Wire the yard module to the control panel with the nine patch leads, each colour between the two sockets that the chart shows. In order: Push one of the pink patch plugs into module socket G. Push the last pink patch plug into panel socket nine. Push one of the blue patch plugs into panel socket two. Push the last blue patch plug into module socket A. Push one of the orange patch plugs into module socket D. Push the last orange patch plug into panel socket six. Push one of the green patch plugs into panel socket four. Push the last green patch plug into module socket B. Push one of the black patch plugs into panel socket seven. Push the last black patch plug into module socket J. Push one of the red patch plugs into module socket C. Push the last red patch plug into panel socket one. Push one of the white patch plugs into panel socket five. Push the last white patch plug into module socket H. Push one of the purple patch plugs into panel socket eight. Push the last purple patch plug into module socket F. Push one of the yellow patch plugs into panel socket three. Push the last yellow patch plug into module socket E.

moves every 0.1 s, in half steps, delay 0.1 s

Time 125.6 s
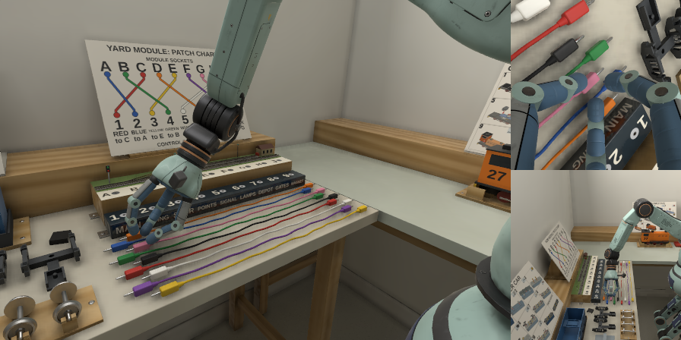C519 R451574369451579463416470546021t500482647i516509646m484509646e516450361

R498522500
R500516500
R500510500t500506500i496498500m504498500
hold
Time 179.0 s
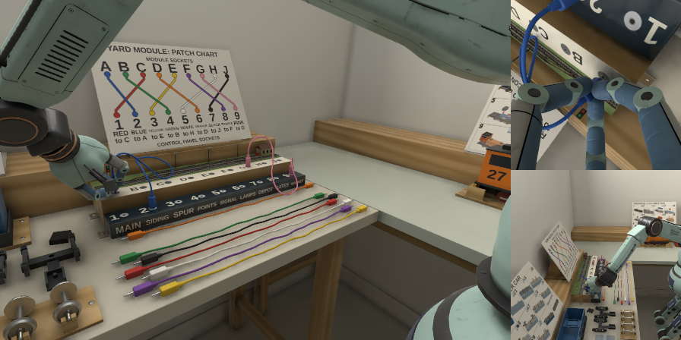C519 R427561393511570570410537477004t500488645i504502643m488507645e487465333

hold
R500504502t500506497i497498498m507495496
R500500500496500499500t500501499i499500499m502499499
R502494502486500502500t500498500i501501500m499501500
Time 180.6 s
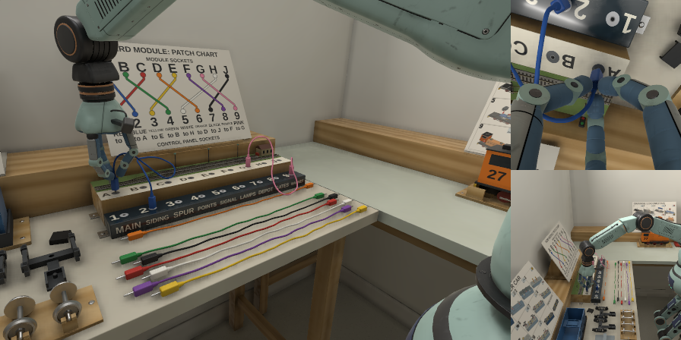C519 R427555396501600506407503462009t500488646i510506646m488506647e497463350

R500502502t500505497i491495496m508496496
R500506498t500502499i497498499m503498499
R500510498t500506497i494496496m508496496
R500516500t500510496i489494493m512493493
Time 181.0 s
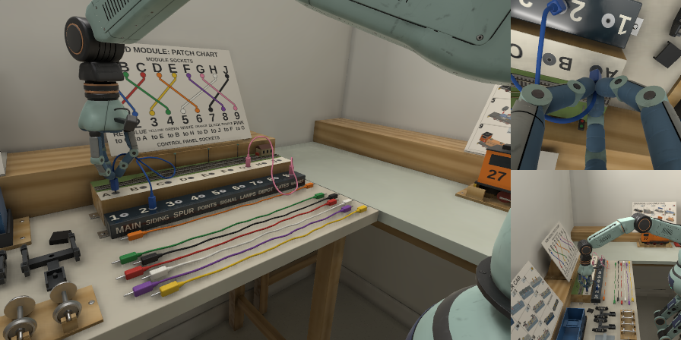C519 R427556396500600500407501462002t500490645i507504645m492504645e497466353

R500520500t500511495i488493492m514492491
R500522500
R500526498498502500500t500510495
R500526498m513492492
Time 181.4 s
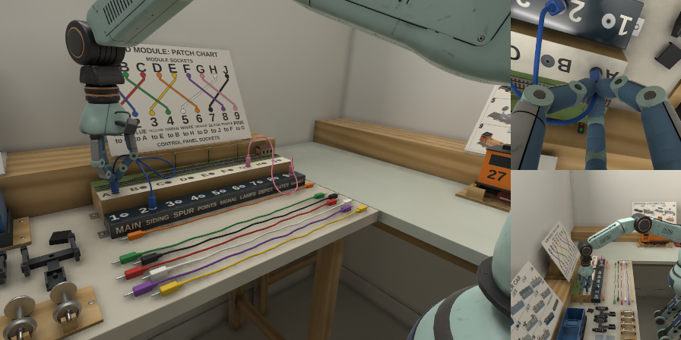C519 R427558396500600500407500463001t500492645i507504644m493504645e497467353

Rt500509495
R500522498
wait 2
R502510498t500508496i490494494m512493493
R502500498t500501499i497498498m504498498
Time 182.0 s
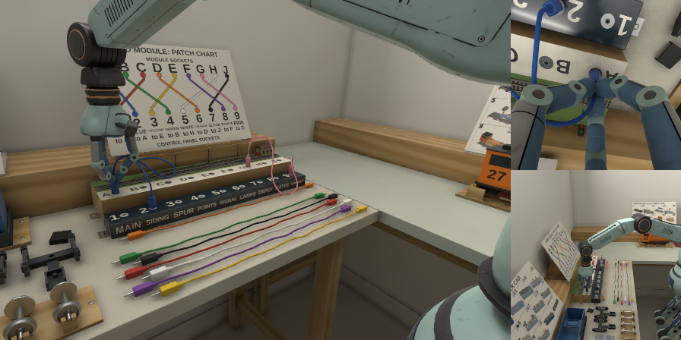C519 R427558396499600500407499463001t500491645i507504644m492504645e497467353

R500492500t500493501i506503501m495503501
R500484498t500491502i509505502m492505502
R503464496497508506500t500488502i512507503m488507502
R505448497495516509500t500493501i508505502m492505501
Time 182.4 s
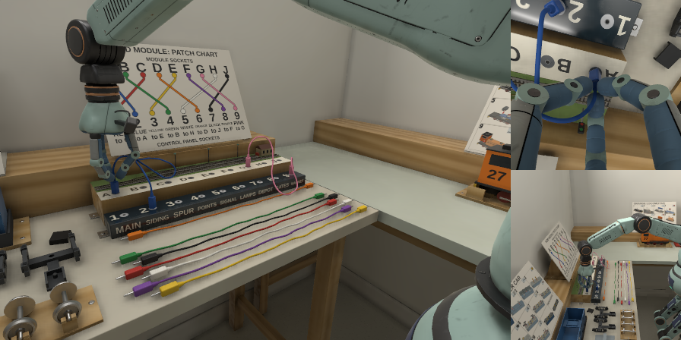C519 R427556396500600499407500463010t500486646i511506645m489506645e497466353

R509444495490524513500m496502500
R513454492488528514500i501500500
R513472492488530514500
R511488492486530514500
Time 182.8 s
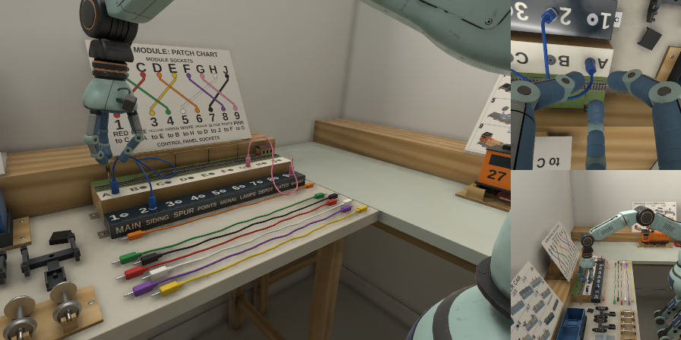C519 R428545395491599494403489480027t500479647i518511647m481511646e503456353

R511498494485530516500
R513502494487530516500
R515502492488530514500
R515502492486530514500
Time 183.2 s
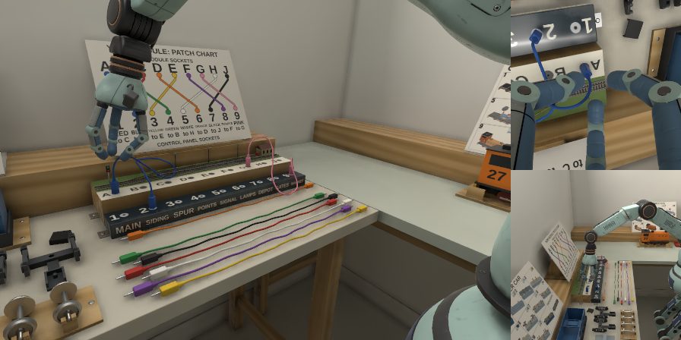C519 R431544393477597488403477504026t500479647i519510647m481510646e509449353

R514504490485530516500
R514504490487528516500
R514504490488528514500
R516504490486530514500
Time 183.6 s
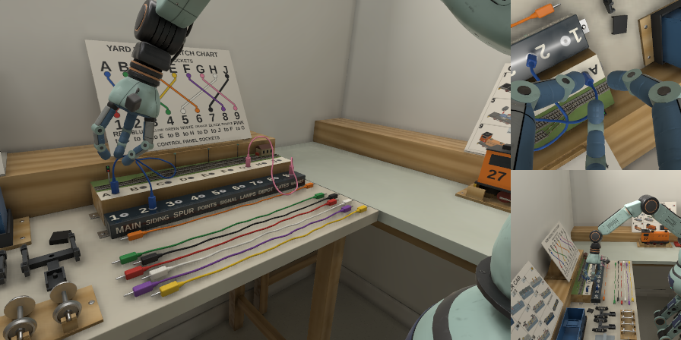C519 R433544391463592485410468528026t500479647i519510647m481510646e515443353

R516504490485530516500
R516506490485530516500
R516504490488530514500
R516506488488530514500
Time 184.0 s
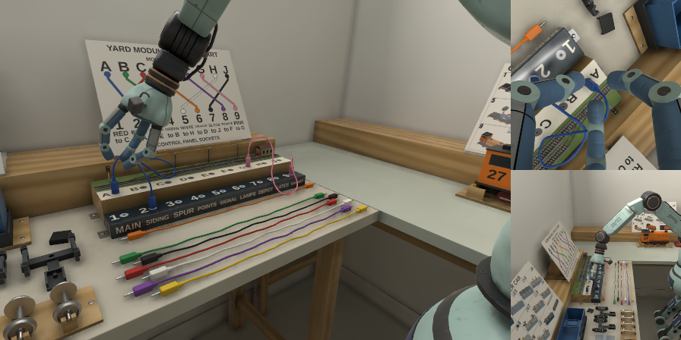C519 R437545388448584486425463555026t500479647i519510647m481510646e521438352

R516506486487530516500
R516508488485530516500
R516508488486530514500
R516516486488528514500
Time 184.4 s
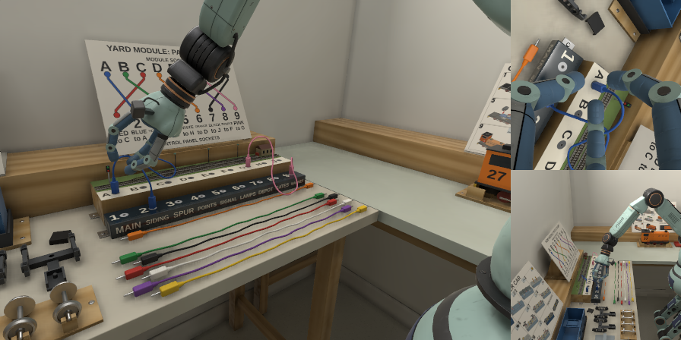C519 R439546386437577491442462572026t500479647i519510647m481510646e523435351

R521540481488528514500
R528564478488528514500
R530578478488526514500
R529580480490524513500
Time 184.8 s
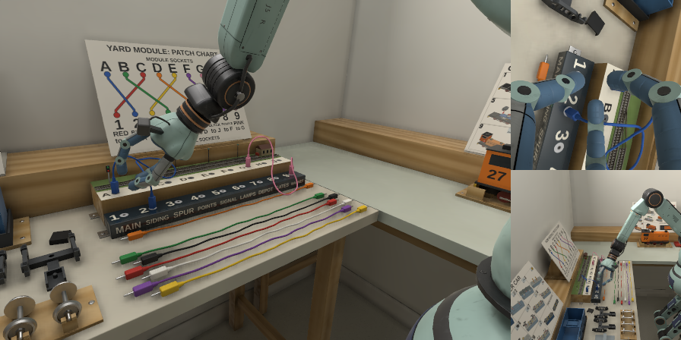C519 R444555382429570498463464586026t500479647i519510647m481510646e523437352

R525570482493520509500
R516548486495514507500
R509526493497508504500
hold
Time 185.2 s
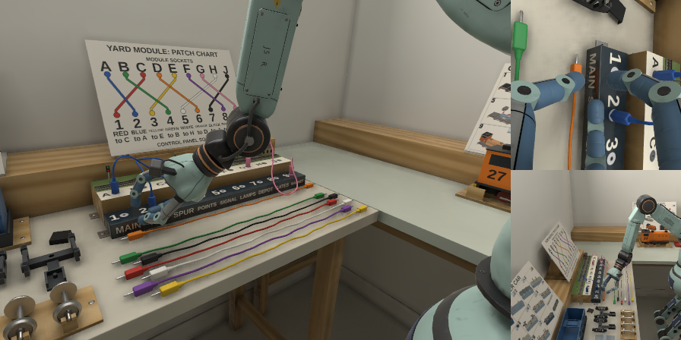C519 R449569379424565505478468592026t500479647i519510647m481510646e517446358

hold
hold
R495514505
R490530511
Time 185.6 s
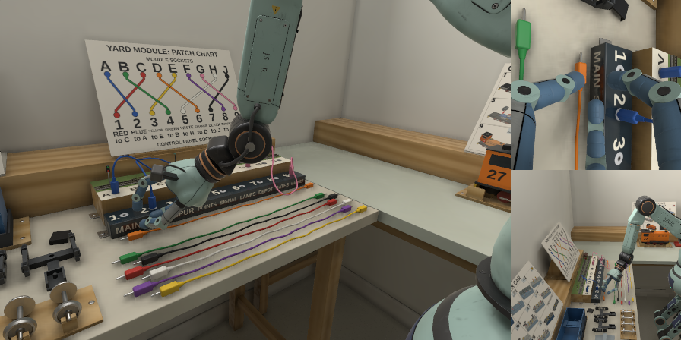C519 R450570379424564506480468592026t500479647i519510647m481510646e517446359

R491534509
R498528502
R506514489
R514506476
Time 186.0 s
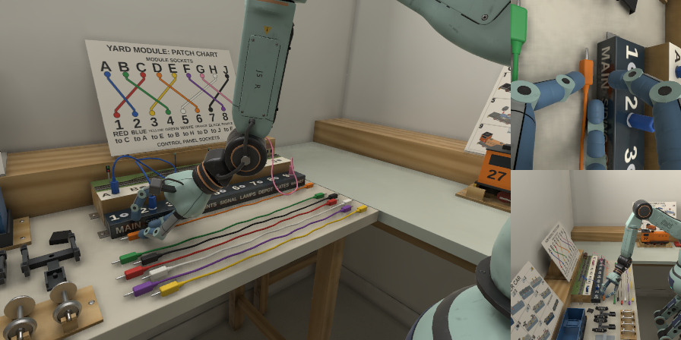C519 R449576380424564506480468592028t500479647i520512647m481510646e514452361

R513502470
R513496470t500501500i499499499
R509482479500494498500t500504498i494497497m505497498
R501470492503488496500t500502500i498499500m503499500
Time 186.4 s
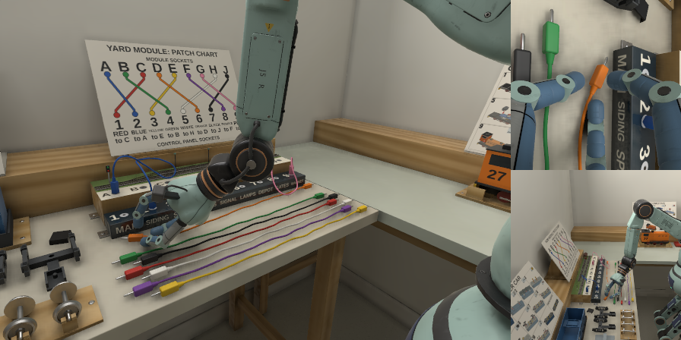C519 R451576374424565505479468592026t500479647i518510646m482511646e514451360

R498474500503480490500t500504499i495497498m505497498
R495486503504472486500t500508497i490495495m510495495
R495492505506468487500t500501499i498499499m502499499
R495496503506468487500t500497502i504502503m496502503
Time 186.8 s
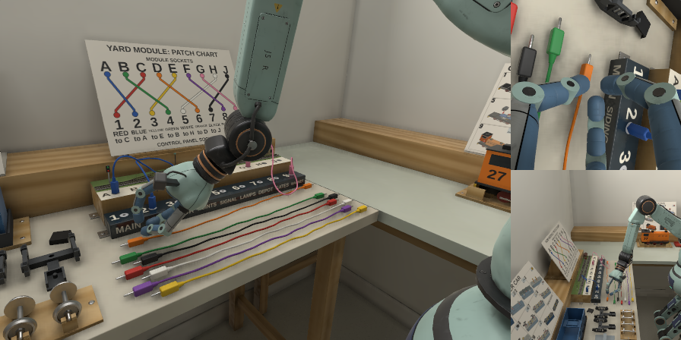C519 R451572373429570495461467586009t500486644i510506643m490506643e517446358

R495496503504470486500m494503504
R495496503504472486500
R497496504506476489500
R497498504503482490500
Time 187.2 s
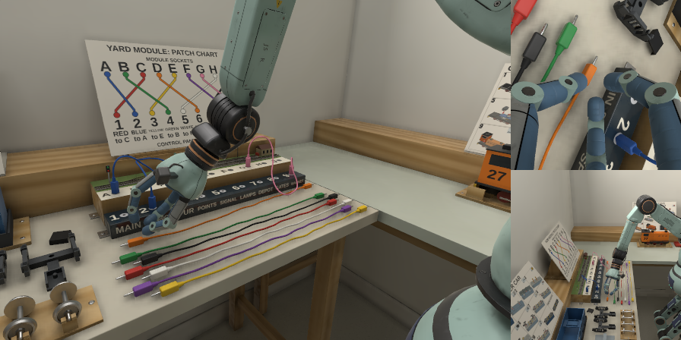C519 R450571374439577482439468572020t500481647i516509647m485509647e518445358

R498500502501490494500
hold
hold
R491508495500496502500
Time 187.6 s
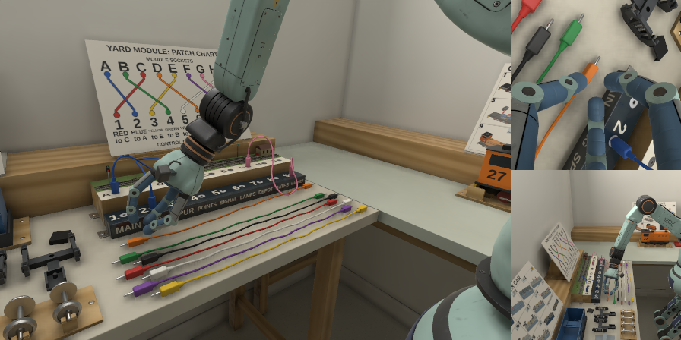C519 R450571374442579480435470569020t500481647i516509647m485509647e518445358

R481518493500492502500
R483522493500494500500
R490522497500496500500
R496520499
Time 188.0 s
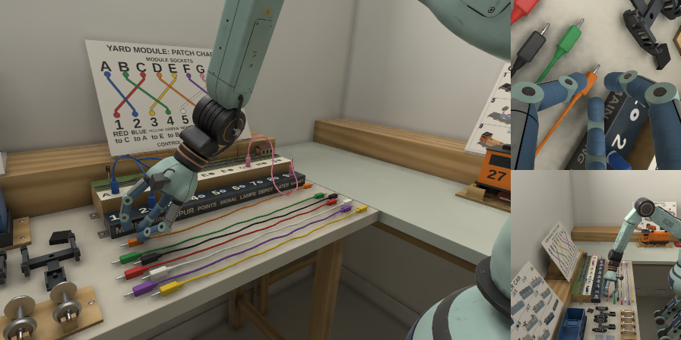C519 R447575372443579477432469566020t500481647i516509647m485509647e514450359

R500518500
R500514500
R500510500t500506500i495497500m505497500
R500508500t500505500
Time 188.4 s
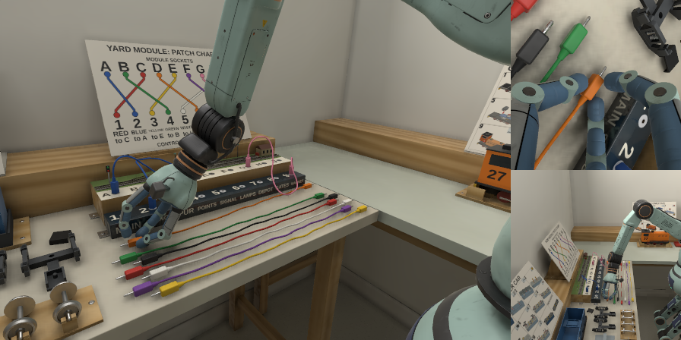C519 R447578372442578477432469566017t500484646i515508647m485509647e513452360

Rt500504501i495497500
R498506502t500498500i494497499m499499499
R498506502i495497499m499499499
Ri495497499
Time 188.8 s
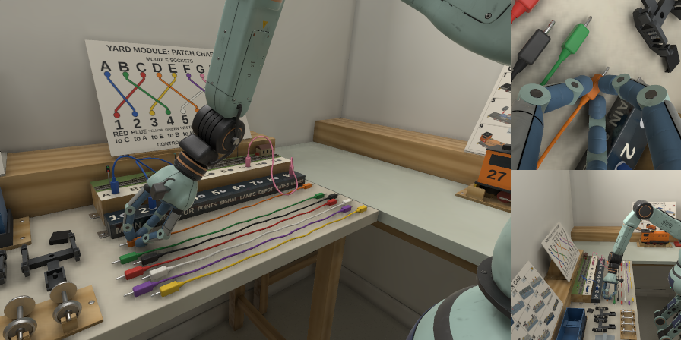C519 R447578372442578477432469566011t500486646i509505647m487509647e513452360

Rt500501500i497499499m502497499
Rt500505498i493497496m507494496
Rm508494496
R500504500t500505498
R500490500
R500476498t500505498i492496496
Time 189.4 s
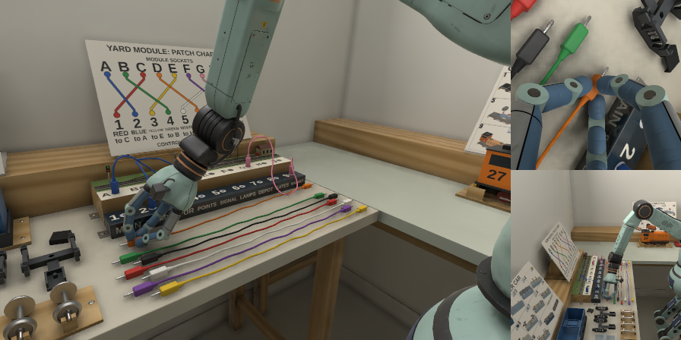C519 R447577372442578477432469566007t500487646i506503645m488508646e514451360

R501468494t500507497i496498498m508494496
R502466488502498498500t500508496m508492495
R501462478507494493500i498498499m509491494
R501458466514488488500t500508496
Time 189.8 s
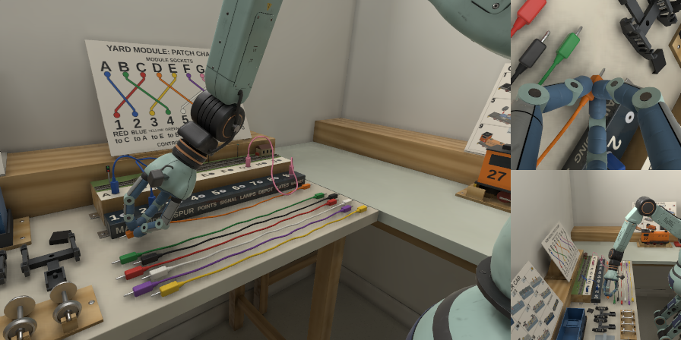C519 R447570370445580478430469564004t500488646i504502644m489508646e516444355

R502448450519484485500i499498499
R501438439521484483500t500509496i498498499m509490494
R502434434523482481500t500510495i497497498m511489493
R504434432523482481500t500511494i496497497m512488491
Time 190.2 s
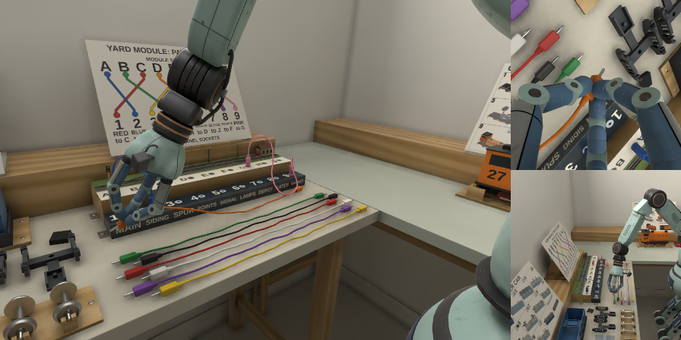C519 R448559359455588484420469552004t500488646i504502644m489508646e519435345

R504434434523482481500t500512494i495496497m512487491
R502434436521482479500i496497497
R503438440521482481500
R503444444521484483500
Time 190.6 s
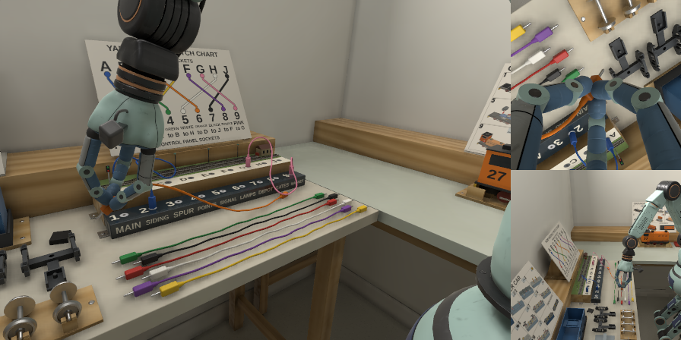C519 R450543344471596497409474533003t500488646i503501643m489508646e527422327

R503456456517488484500t499512494i497497499m512486491
R501466470512492490500
R500484486505496495500t499510495i501499501m510487492
R501494496t499509495i503501501m508489493
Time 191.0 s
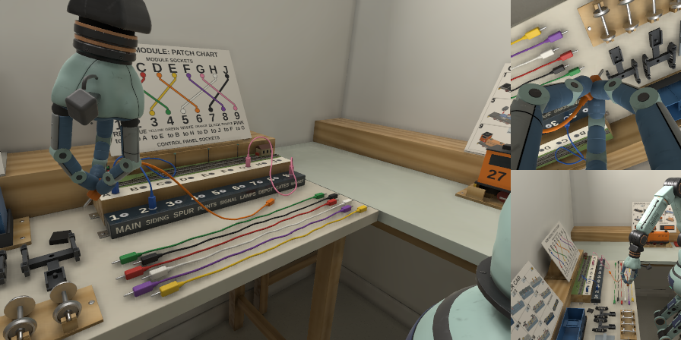C519 R450536337478597504406477525003t500487646i503501644m489507646e530420322

Rt499509495
Rt499510494i501501500
Rt499510495
hold
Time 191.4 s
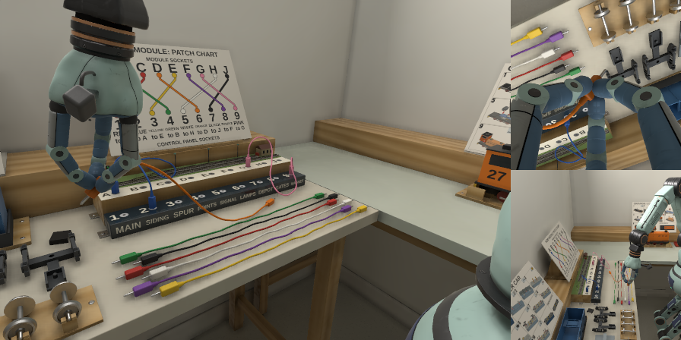C519 R450536337478598504406478524005t500488646i505502644m489507646e530419322

R501502506502498498500t499508496m508490494
R505502523507496495500t499505498i501501501m505493497
R507502546511492492500i502501501m504494497
R509504572516488488500i498500499
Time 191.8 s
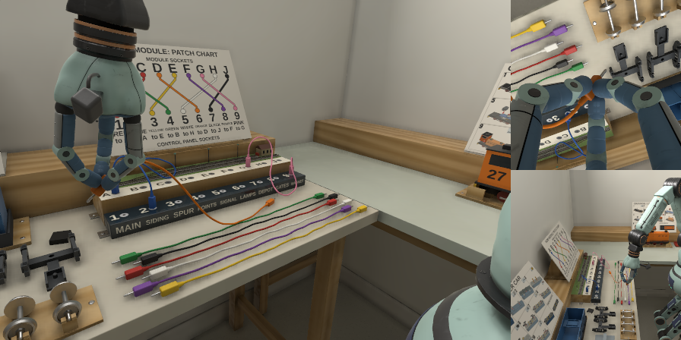C519 R451536340481598507404480521006t500487646i505502645m489507646e529420322

R512506591522486487500
R513506599524484486500t500506497i496498498m506494497
R515506599525484484500t500507497i496498498m507493496
R515506601527484482500t500508496i497498498m507492495
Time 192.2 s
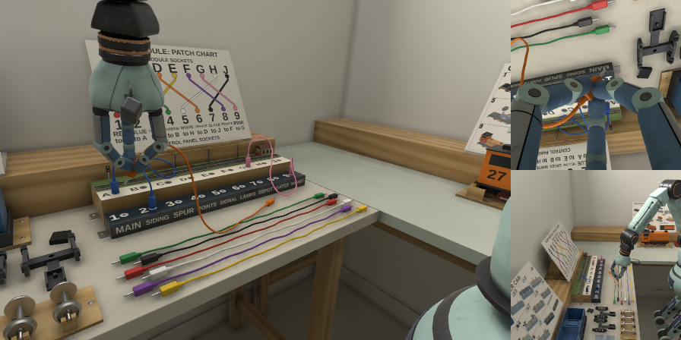C519 R454537360489597520401487508005t500487646i503502644m488508646e526422327

R514506603527484482500t500509496i497498498m508491495
R514506603527484484500t500510495i496497497m510490493
R515506599527484484500i495497497
R515506601527482484500
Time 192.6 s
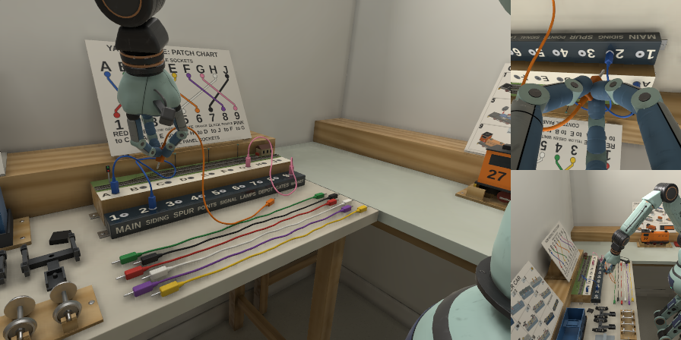C519 R457538383497593537400500494003t500487646i502501643m489507646e522426332

R515506601527482484500i496498498
R515506601527484484500
R513510597527484484500
R512524583524484486500
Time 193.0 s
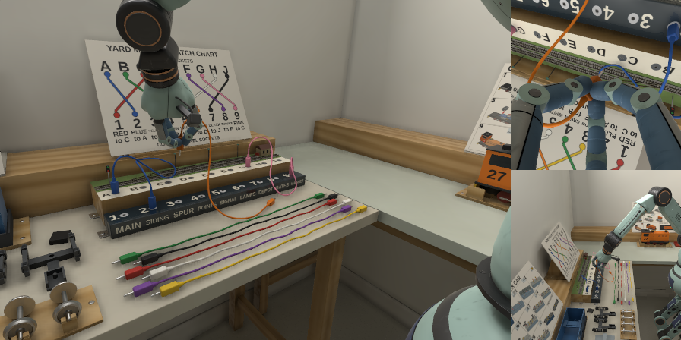C519 R461540409503583556403516481003t500487646i502501643m489507646e518433341

R509538562522486487500
R505556533518490491500
R502564514513494494500
R499556504507496497500
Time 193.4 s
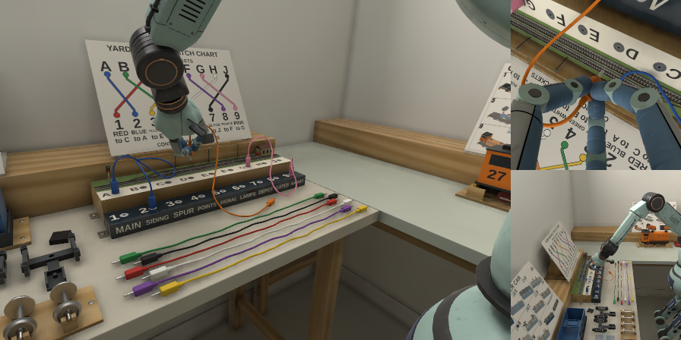C519 R462549418504576565406525476003t500487646i502501643m489507646e513439345

R500540500t499509496i501500500m507491495
R502520500t499508496i502501501m506491496
hold
hold
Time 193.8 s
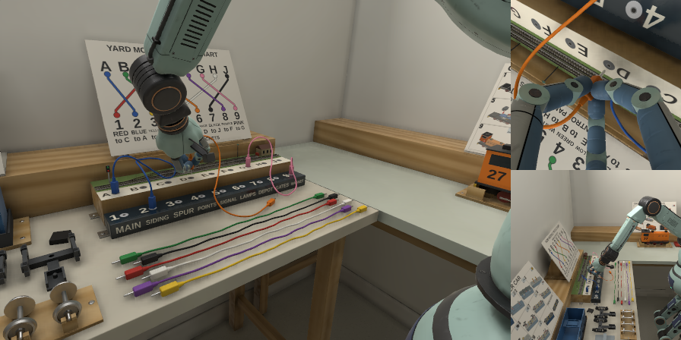C519 R462556418504575566407527476004t500487646i503502644m488508646e509444348

hold
R498504498498500500500
R496510497496500497500t500505498i502501501m504494497
R496510501
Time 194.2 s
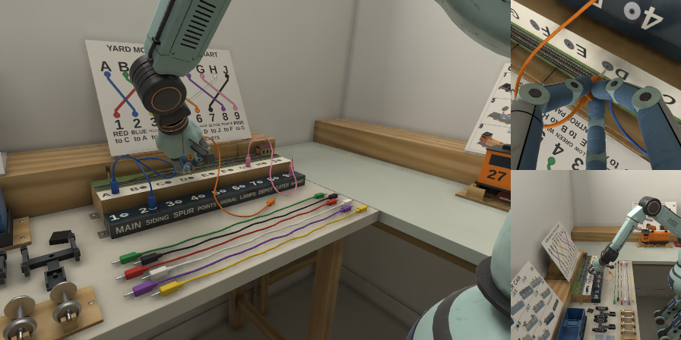C519 R462557418504575566407527476004t500488646i504502644m488508646e509444348

R497508504i499500500
R499506506
R499504506
R497504504
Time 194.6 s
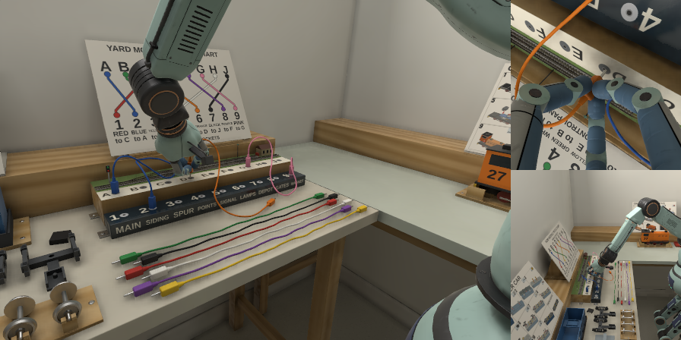C519 R461559419505576565407527475005t500487646i504502644m488508646e508446348

R498506502
R500508502
R502508502
R500510502
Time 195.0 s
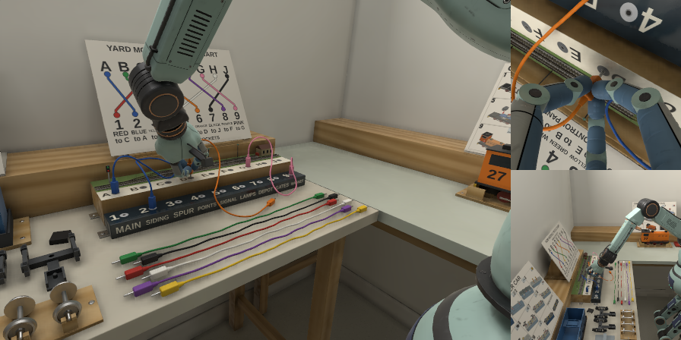C519 R461560420505576565407527476005t500487646i503502644m488508646e508447349

R500510500t500506497m505494497
R500510500t500507497i499499499m507493496
R500508500498500500500t500508496i497498498m508493495
Ri496497497m509492495
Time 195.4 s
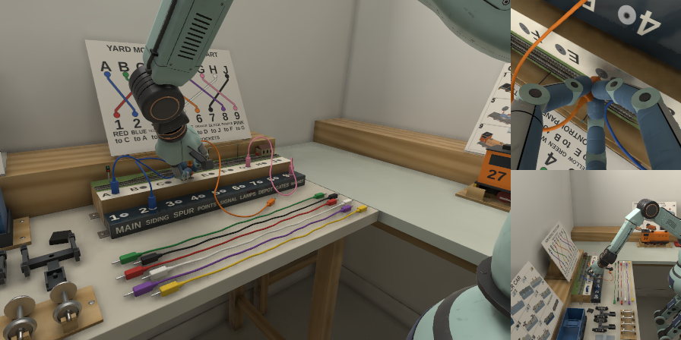C519 R461561419505576565407527475004t500487646i503502644m488507646e507448349

Rt500509495i495497496m510491494
Rt500507496i496497497m508493495
R500500500t500502499i499499500m503498499
R500498500498500500500t500499500i502501501m499501500
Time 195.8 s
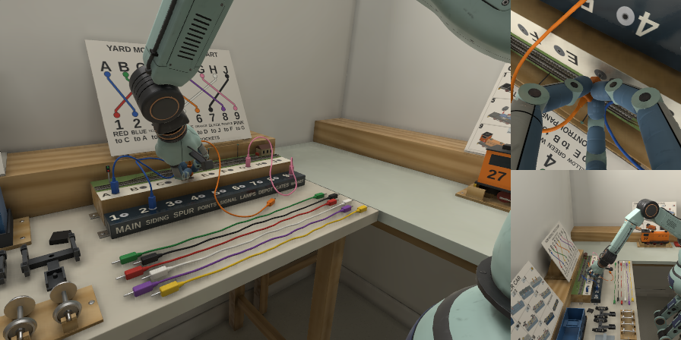C519 R461561419505576565407527475004t500487646i502502643m488507646e507448350

R501494504484500500500t500497500i503502501m497502500
R503488509469498501500t500497500i504502501m497501500
R502484510463498502500i503502500
R502484512463498504500t500499500
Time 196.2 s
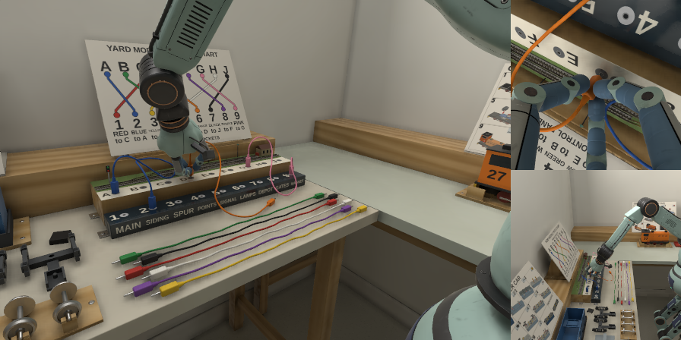C519 R462560420504585553407523471010t500484646i505503644m485509646e510446351

R500488512463498504500t500501500
R500488510461498502500t500501500i504503501m501499500
R500488510461498502500i504503501
R500488510461498502500t500504500i502501502m504498500
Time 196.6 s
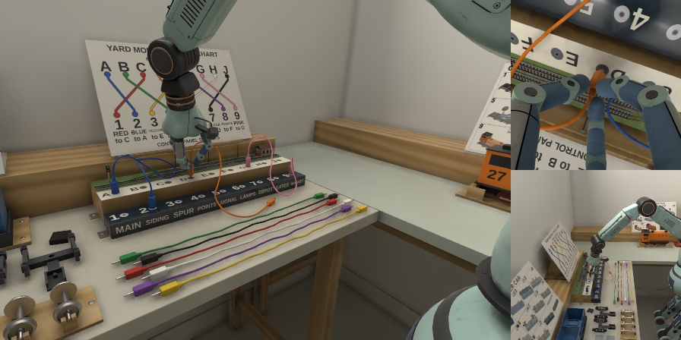C519 R462557422502596527407512465012t500485646i508505644m485509646e514447356

R501492508461498502500i500499502m504498500
R501496506465500503500t500504500m504498500
R500498502477500503500t500501500i500499500m501499500
R500502500t500505498i494496496m506496496
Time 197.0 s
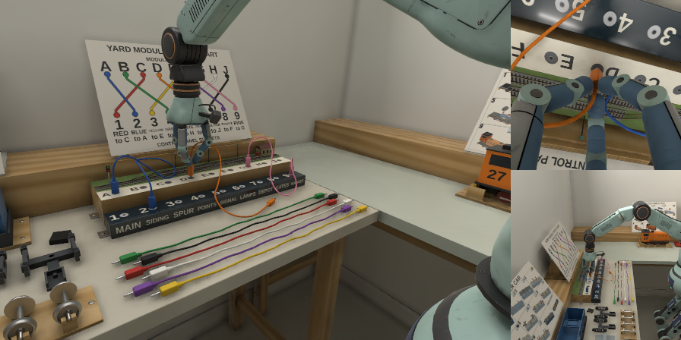C519 R461555423500600500407500463007t500489646i510505646m489507646e515455365

R500506500t500501500i497498499m502498499
R502510500t500505498i492496496m508495496
R502514500t500508496i489494494m511493494
R500520498t500510494i487493492m513492492
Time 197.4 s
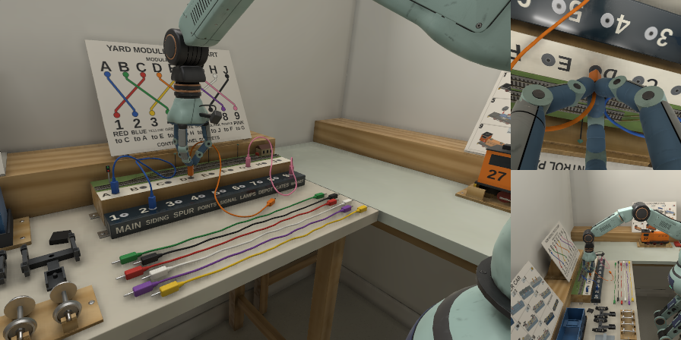C519 R462556423500600500407500463001t500491645i506503645m492505645e515456365

R500522498i487493492m513493492
R502524498t500510495
R502526498
R502520500
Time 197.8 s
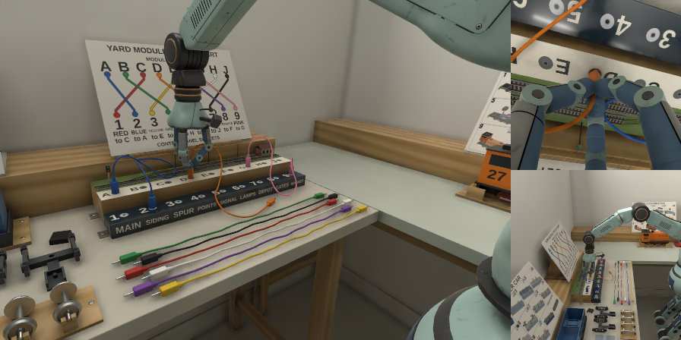C519 R461558422499600500407499463000t500491645i506503644m492504644e514457365

hold
hold
R502508500t500508495i489494493m511494494
R502498500t500501498i497499497m503498498
R502492500t500494501i507505501m495503501
